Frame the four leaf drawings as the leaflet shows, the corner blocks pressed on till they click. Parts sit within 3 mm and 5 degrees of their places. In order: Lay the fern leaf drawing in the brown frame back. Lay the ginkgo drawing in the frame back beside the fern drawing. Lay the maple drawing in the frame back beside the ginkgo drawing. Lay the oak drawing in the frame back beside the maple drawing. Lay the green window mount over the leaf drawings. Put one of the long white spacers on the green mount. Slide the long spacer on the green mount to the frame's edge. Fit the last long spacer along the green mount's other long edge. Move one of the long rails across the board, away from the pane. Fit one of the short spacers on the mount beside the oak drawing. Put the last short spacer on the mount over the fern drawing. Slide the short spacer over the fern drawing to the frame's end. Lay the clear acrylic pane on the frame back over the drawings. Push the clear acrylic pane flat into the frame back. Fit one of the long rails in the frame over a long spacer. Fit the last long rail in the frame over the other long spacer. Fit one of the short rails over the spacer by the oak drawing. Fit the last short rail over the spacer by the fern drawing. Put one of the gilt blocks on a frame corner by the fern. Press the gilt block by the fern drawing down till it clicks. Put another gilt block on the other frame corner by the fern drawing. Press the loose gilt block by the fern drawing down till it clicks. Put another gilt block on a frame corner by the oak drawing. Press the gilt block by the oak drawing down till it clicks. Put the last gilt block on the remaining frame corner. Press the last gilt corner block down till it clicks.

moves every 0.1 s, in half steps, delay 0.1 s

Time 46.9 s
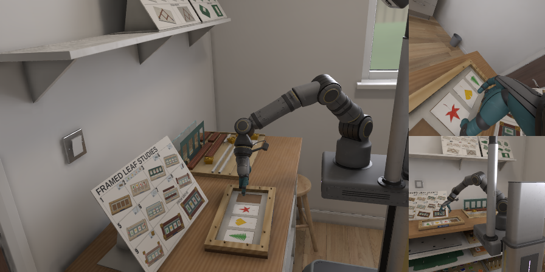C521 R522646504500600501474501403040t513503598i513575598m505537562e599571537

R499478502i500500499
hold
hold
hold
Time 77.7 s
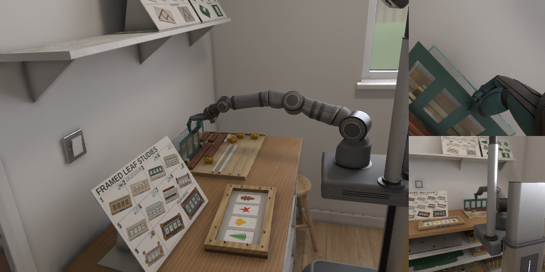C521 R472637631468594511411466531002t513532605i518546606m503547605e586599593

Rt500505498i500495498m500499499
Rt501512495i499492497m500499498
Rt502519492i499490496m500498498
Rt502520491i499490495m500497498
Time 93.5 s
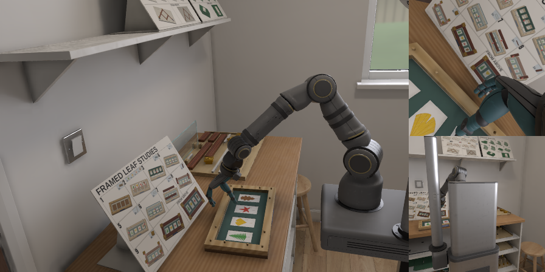C521 R501657500520598495406520526071t513492604i518577606m503576606e583563506

Rm500511499
Ri500504499
R502498505t500503501i500496500m500498499
R510494528501502503500t500509501i500489501m500491500
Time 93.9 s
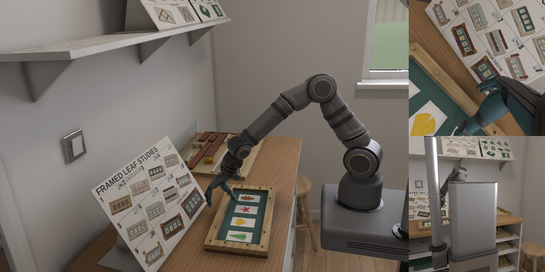C521 R501657500520598495406520526081t513490603i518588605m503589605e583563506

R520488553502502505500t500514501i500487500m500488500
R533480584503504508500t500513500i500488500m500487500
R541476609504504509500t500511500i500489500m500488500
R537476625503504511500t500512500i500488500m500488500
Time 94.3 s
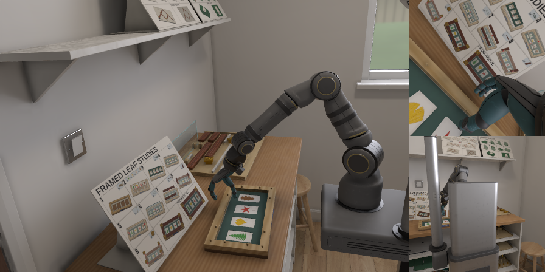C521 R504655509516599495405517528057t513504605i518572605m503575605e586561507

R526478633503504511500t500514500i500488500m500488500
R505484635503504511500t500512500i500488500m500488500
R484490633503504511500t500510500i500495500m500489500
R460498630504502509500t500503500i500495500m500495500
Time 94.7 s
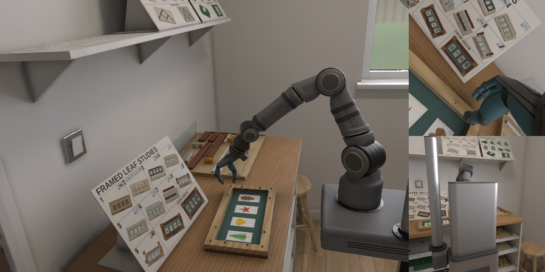C521 R507651531510599497405510530028t513518605i518558606m503560605e593560512

R444504626504502509500t500504500m500496500e476554578
R435506622504502509500t500501500m500499500
R432508620503504508500t500507498i499495498m500497499
R434508617503504508500t500501500i500499500m500499500
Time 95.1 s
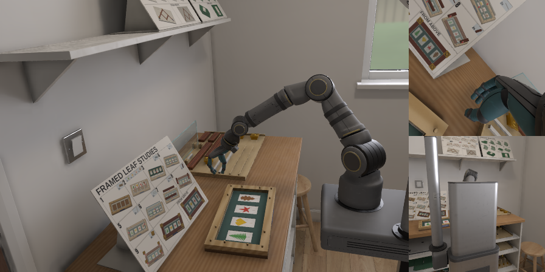C521 R498652552505600499405505531020t513522605i518554605m503555605e590568525

R435508609503504508500t500506498i500497499m500498499
R447506590504502506500t500499501i500502501m500500501
R459506567504502506500
R475504539t500498501
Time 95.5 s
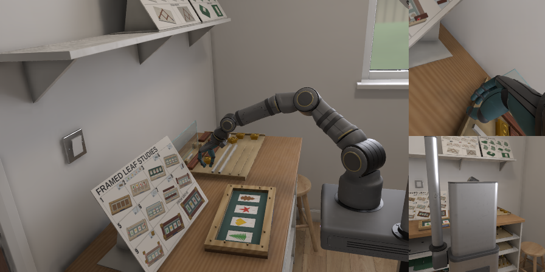C521 R488653569502600499406502533015t513525604i518553605m503554605e583581534

hold
hold
hold
hold
R500498500
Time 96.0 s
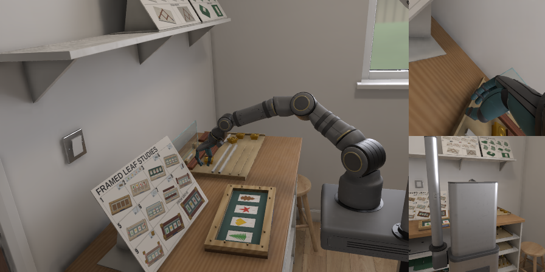C521 R486653572500600500406500533017t513524605i518554606m503554606e581586536

hold
B499497500
B496487500
B493474500
B489460499
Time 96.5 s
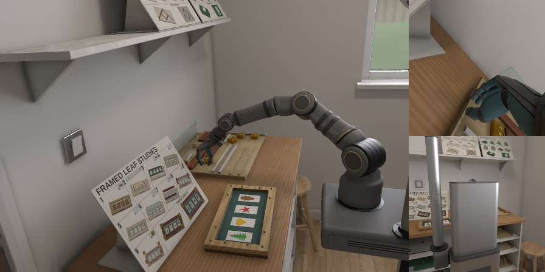C521 R487653575500600501406500533017t513524605i518554606m503554606e582586537

B486450499
B484443499
B484440499
B484441499
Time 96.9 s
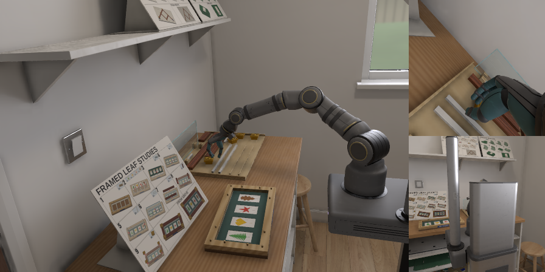C521 R500653594500600500406500534017t513524605i518554606m503554606e593586554

B485445499
B488454499
B491465500
B494479500
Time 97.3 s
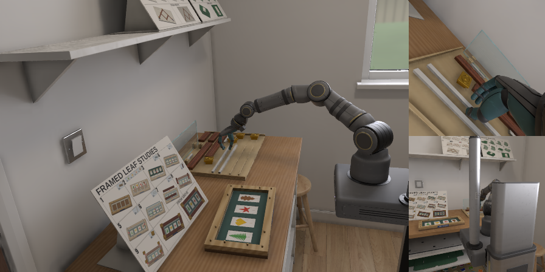C521 R513653613500600500406500534017t513524605i518554606m503554606e607586574

hold
hold
hold
hold
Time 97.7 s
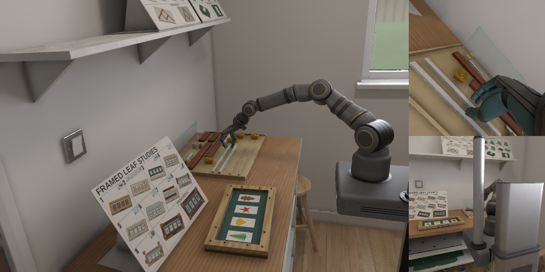C521 R515653615500600500406500534017t513524605i518554606m503554606e610586579

hold
hold
hold
R497502501
R495506502
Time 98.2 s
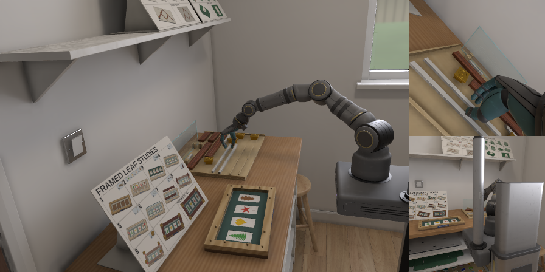C521 R515653616500600500406500534017t513524605i518554606m503554606e610586578

R495516502
R497524501
R500522500
hold
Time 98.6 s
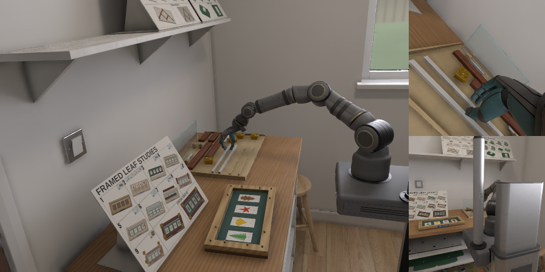C521 R514656616500600500406500534017t513524605i518554606m503554606e609587579

hold
hold
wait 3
R502516501498498499500
R504534502
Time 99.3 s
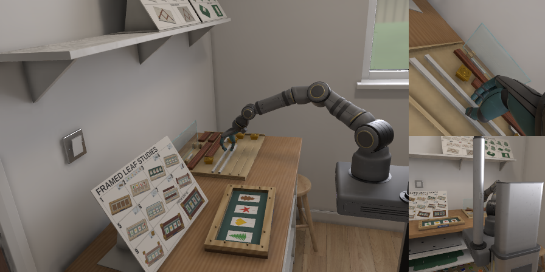C521 R514657616500600500406500534017t513524605i518554606m503554606e608588579

R504544502
R502544501
R502532501
R502520501
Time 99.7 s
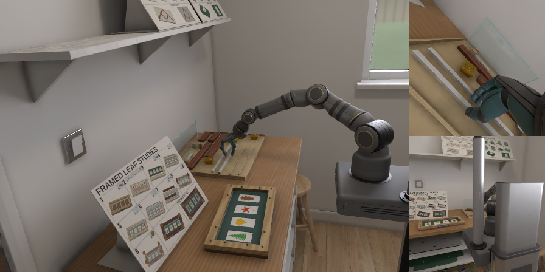C521 R515664616500600500406501533017t513524605i518554606m503554606e608591580

R502514501
R500512500
R500510500
R500504500
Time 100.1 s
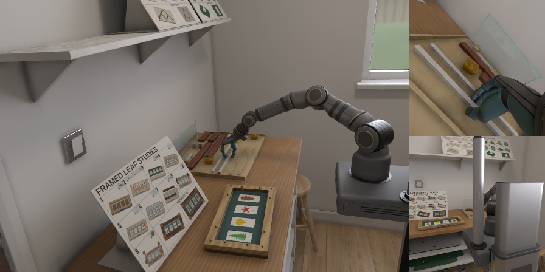C521 R515667616500600500406501533017t513524605i518554606m503554606e607592580

hold
hold
Rm500500499
hold
Rm500501499
Rm500501500
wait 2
Rt500505500i500494500m500496501
hold
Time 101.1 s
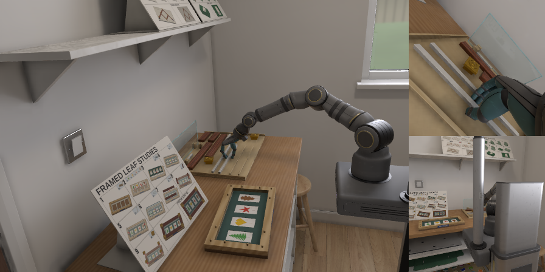C521 R515667616500600500406500533017t513524605i518554606m503555605e607592580

Rt500505500i500494500m500495500
Rt500505500i500493500m500494500
Rt500500499i500498500m500494500
Ri500499499m500496500
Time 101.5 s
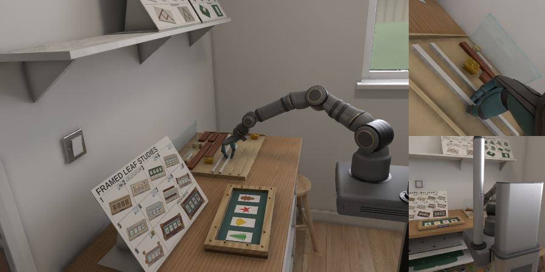C521 R515667616500600500406500533007t513529605i518548607m503549606e607592580

Rt500507498i500494498m500499499
Rt501511498i500493498
R500490500t501511498
R500474500t501509498m500499499
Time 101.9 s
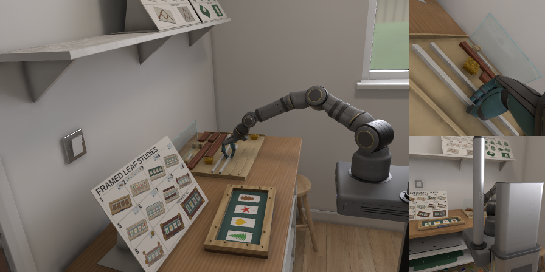C521 R515667616500600500406500533006t513529605i518547606m503548606e607592580

R500460500m500497498
R500456500
R500466500
R500480500
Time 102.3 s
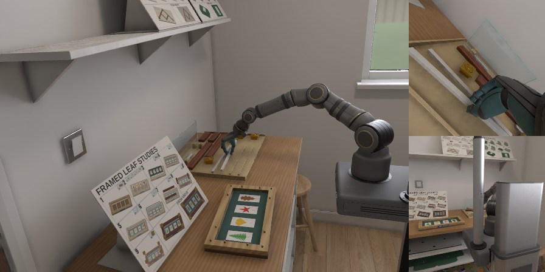C521 R515661616500600500406500533006t513529605i518547606m503548605e608590580

hold
hold
hold
R499488475
R500476448
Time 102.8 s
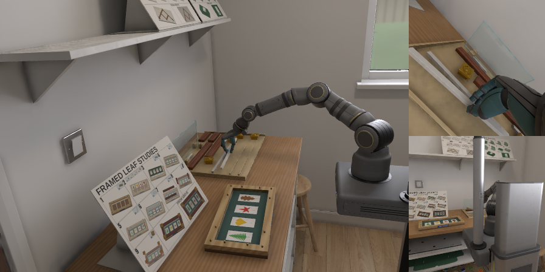C521 R515660616500600500406501533006t513529605i518547606m503548605e608589579

R499462414
R499458392500498500500
R498464373
R499474367
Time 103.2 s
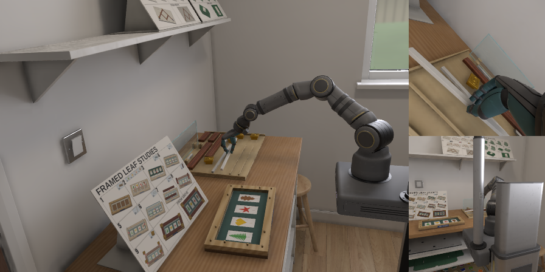C521 R515654602500600500405500532006t513529605i518547606m503548605e609580574

R499486362500498500500
R499492362
R499498362500496500500e494464429
R499498362e493470431
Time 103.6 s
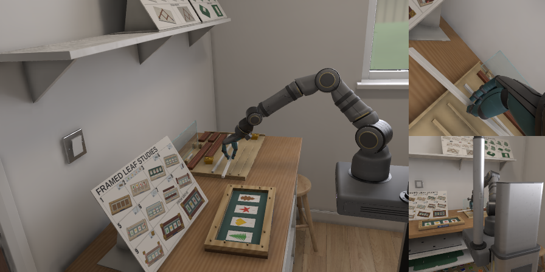C521 R514652579500600500405500531006t513529605i518547606m503548605e609570561

R499500362
R499498362498498499500
R499498362
R499498362501498498500
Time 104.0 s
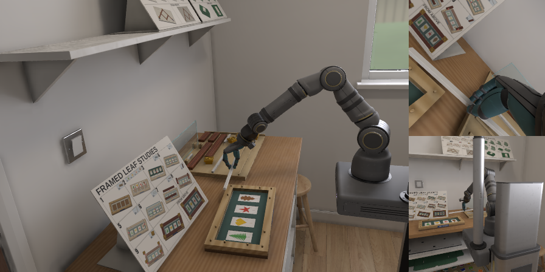C521 R514652556500600500405500530006t513529605i518547606m503548605e608565549

R499500362501496498500
R497498361
R498500364
R498500364500498500500
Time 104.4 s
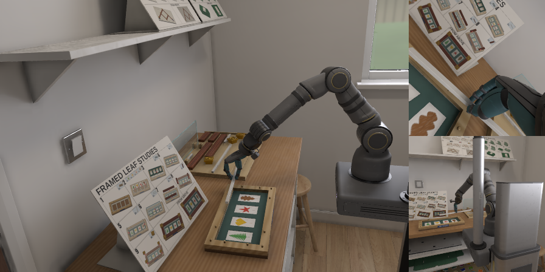C521 R514651532501600500404500528006t513529605i518547606m503548605e606564538

R499500362
R498500364499498502500
R499506369
R499516383499496502500e476524459
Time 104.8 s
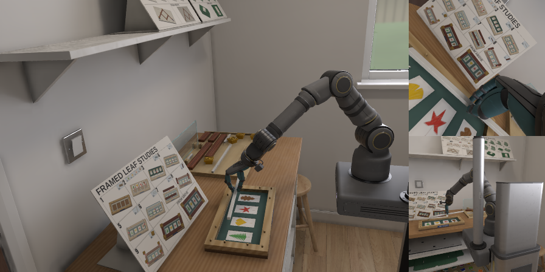C521 R514652509500600500404500528006t513529605i518547606m503548605e604565528

R500530421t502509497i499493497m500498499
R499540459
R499534488
hold
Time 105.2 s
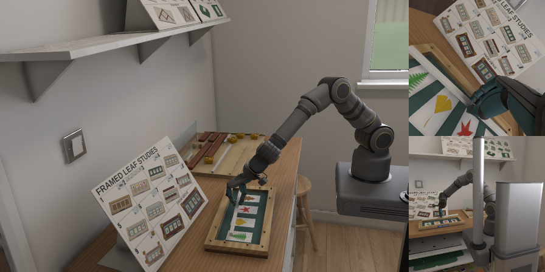C521 R513657496500600500404500526006t513529605i518547606m503548605e600569522

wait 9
R501498503
hold
hold
R500502509505506498500
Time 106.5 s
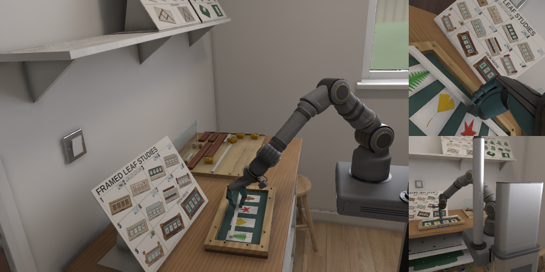C521 R513658496500600500403500526006t513529605i518547606m503548605e600570522

R501506512508508497500
R499514511508508497500
R501520507
R498516504
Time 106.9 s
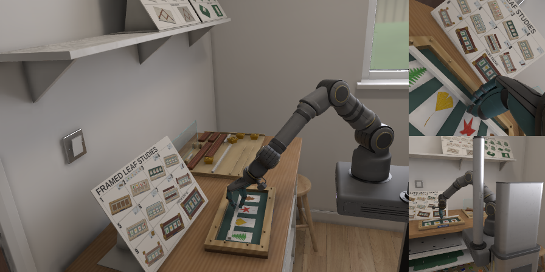C521 R513660497501600504404500530006t513529605i518547606m503548605e599571521

R498510499
R498504495
R499500493
R498500495
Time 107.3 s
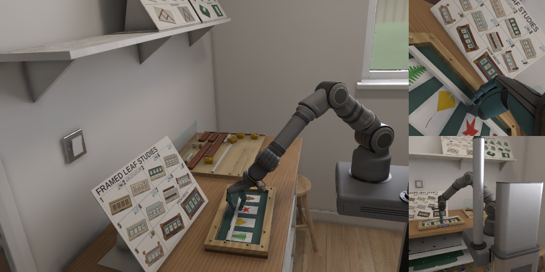C521 R513662497501600504405500530006t513529605i518547606m503548605e598572520

R499500497
R502506501496500500500
R503510504493500501500
R502516505489500503500
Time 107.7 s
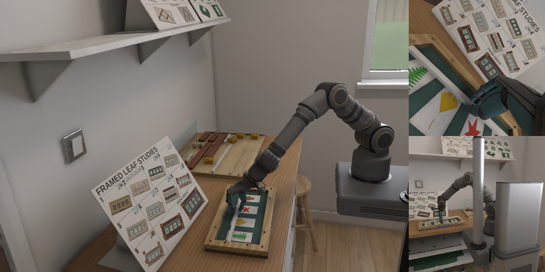C521 R513662496501600503405500530006t513529605i518547606m503548605e597573519

R502516505489500503500
R500512504492500503500
hold
hold
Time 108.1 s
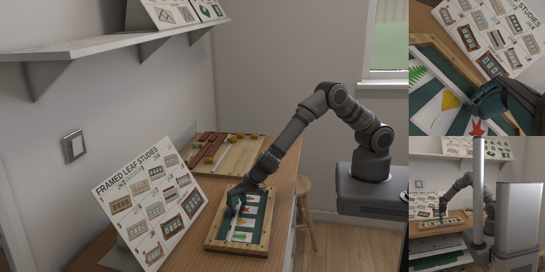C521 R513665496500600498405500530006t513529605i518547606m503548605e597573520

hold
R501498503t501507498i499495498
Rt500502500i500498500m500499500
Rt500499500i500501500m500501500
Rt500499500i500501500m500502500
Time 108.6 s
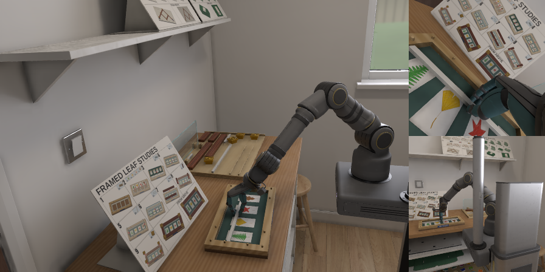C521 R513665497499600498405500530007t513529605i518547606m503548605e597573520

Rt500498500i500502500m500502500
Rt500498500i500502500m500503500
Rt500495500i500506500m500505500
Rt500497499i500506499m500504500
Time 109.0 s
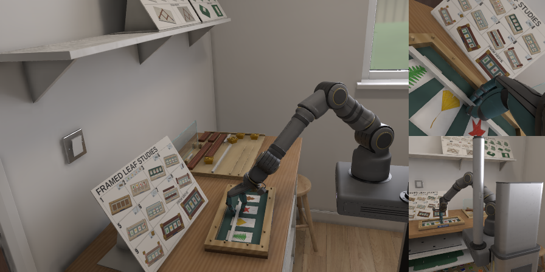C521 R513665497499600498405500530011t512526605i518549606m503551605e597573520

Rt500499499i500504499
hold
hold
hold
R500486500503496499500
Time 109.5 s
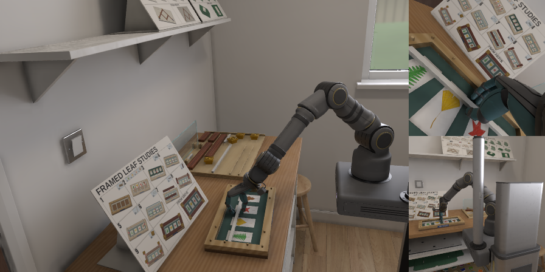C521 R513665497499600498405500530018t512524604i518555605m503555605e597573520

R500474500504492500500
R502470501
R506478501
R520488497501498498500
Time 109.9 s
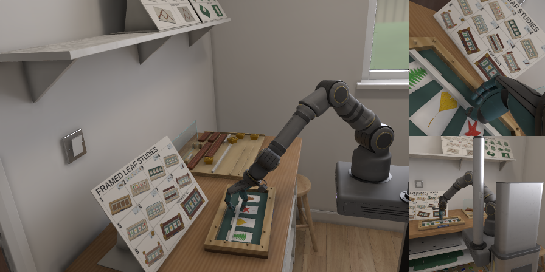C521 R513662496499600500404500527018t512524604i518555605m503555605e598572521

R535494493
R547498488
R548500489
R536508491
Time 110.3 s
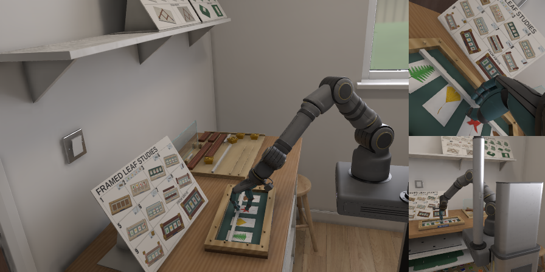C521 R519661495500600500403500526018t512524604i518555605m503555605e601569520

R519516498
R506524501
R501524503
R496516503
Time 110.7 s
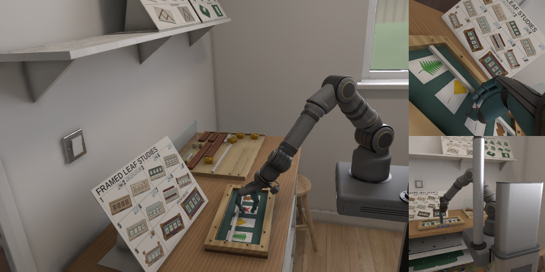C521 R522664494500600500404500526018t512524604i518555605m503555605e603568519

R494508504
R484502505
R475500510
R468498510
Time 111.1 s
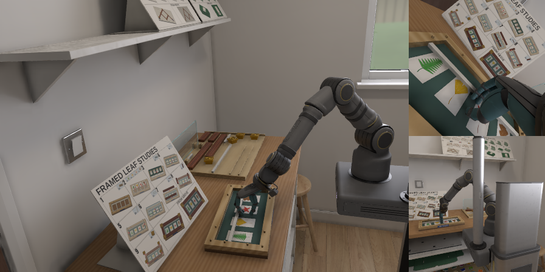C521 R521665494500600500404500526018t512524604i518555605m503554605e602569518

R464498513
R464498513
R467500512m501500500
R473500509
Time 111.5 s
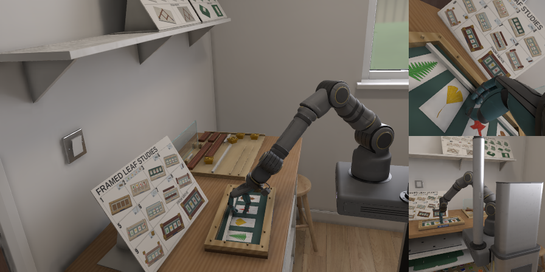C521 R515665496500600500404500526018t512524604i518555605m503554605e599572519

R481500506
R487498504m500501500
R488498505
hold
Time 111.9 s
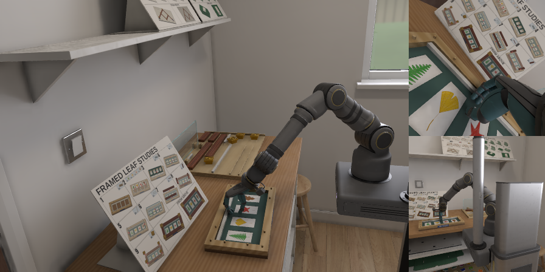C521 R512665497500600500404500526018t512524604i518555605m504554605e596574520

hold
R506498501
R514498498
R516498499
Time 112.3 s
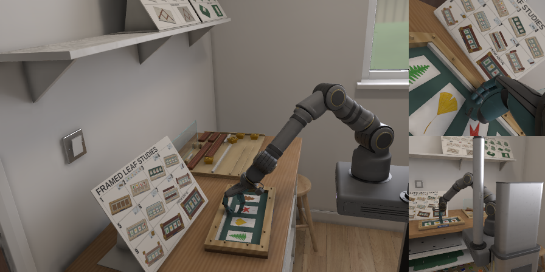C521 R511665497500600500404500526018t512524604i518555605m504554605e596574520

hold
hold
R502500501
hold
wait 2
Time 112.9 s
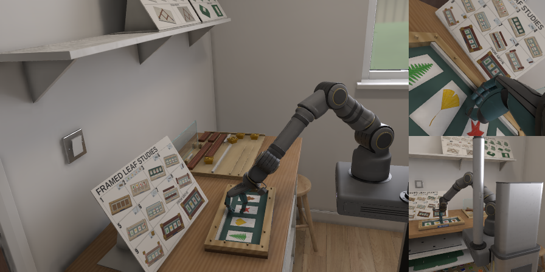C521 R513665497500600500404500526018t512524604i518555605m504555605e597573520

R501474503
R503450513
R500442549
R497454589500502500500
R495470619
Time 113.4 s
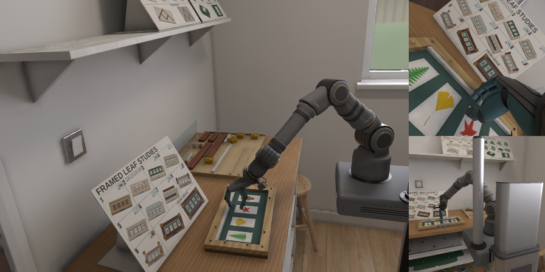C521 R513659499500600500404500526018t512524604i518555605m504555605e600570522

R496480631
R494482634500502500500
R493484636500504500500
R493484636
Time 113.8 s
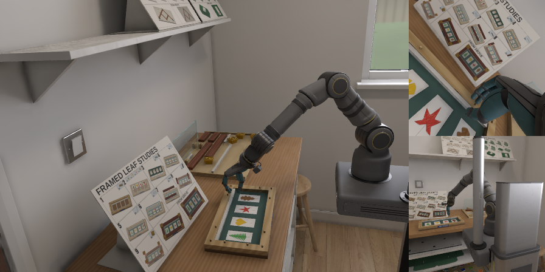C521 R512655519500600500404500527018t512524604i518555605m504555605e603566531

R493486636
R493486636500502500500e509504570
R493488636e507510573
R493490636500504500500
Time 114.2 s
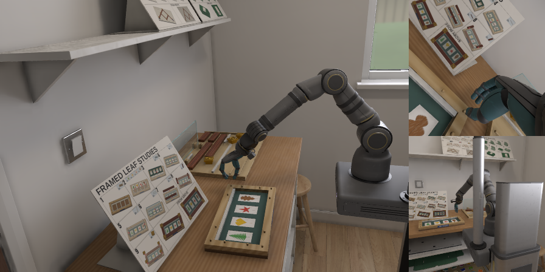C521 R511653541500600500404500529018t512524604i518555605m504555605e604566541

R493490636
R493492636
R493494636500502500500
R493496636
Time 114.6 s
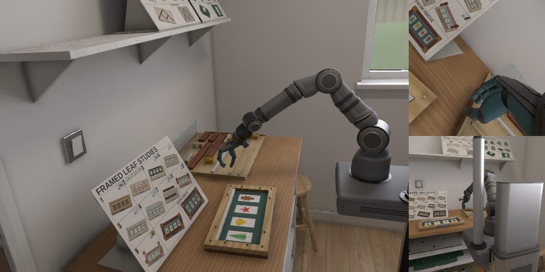C521 R510651564500600500405500530018t512524604i518555605m504555605e605569553

R493496636499502502500
R493498636499502502500
R493498636499504502500
R494500634
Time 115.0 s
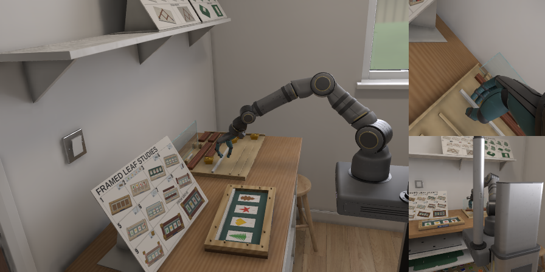C521 R508650586500600500405500531018t512524604i518555605m504555605e605575565

R494500634
R495508628502502501500
R496518613502502501500
R497532577
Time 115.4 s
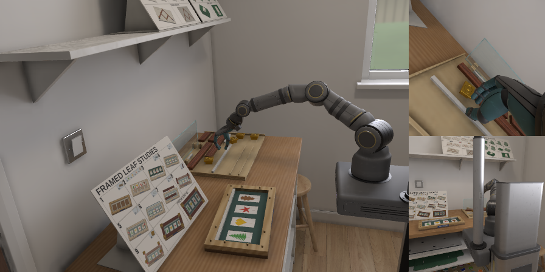C521 R507651608500600500405500533018t512524604i518555605m504555605e604587574

R498540539
R500534513
hold
hold
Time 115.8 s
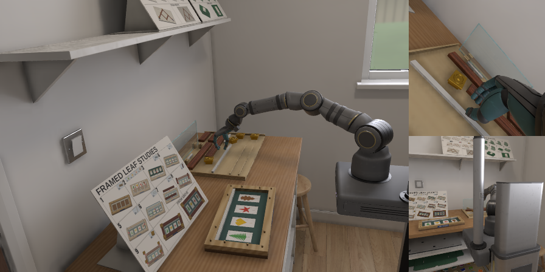C521 R507656618500600500406500533018t512524604i518555605m504555605e601596577

hold
hold
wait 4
R499500497
hold
